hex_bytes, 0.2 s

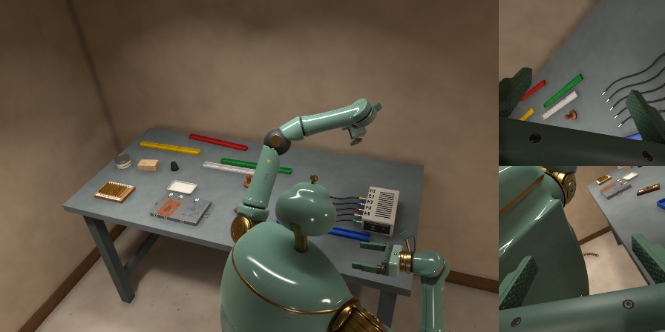R 257 995 862, -91 13 39, 41 25 88, 110. L 297 790 1300, -3 69 72, 22 71 -67, 110. Base. Camera 1196, -6 58 81, 100 10 0

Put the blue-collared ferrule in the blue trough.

80080080080080080000080080080080080080000074EA9B754
